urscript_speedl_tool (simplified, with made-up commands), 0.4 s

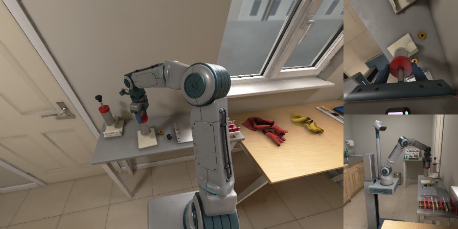R -167 467 501, 0 100 0, 24 0 97, 59. Base. Camera 684, 0 67 75, 100 0 0

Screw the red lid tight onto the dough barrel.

speedl(in_tool([-0.001, 0.001, -0.001, 0.00, 0.01, 2.13]), a=5)
rq_move(141)
set_base([0.000, 0.000, 0.000])
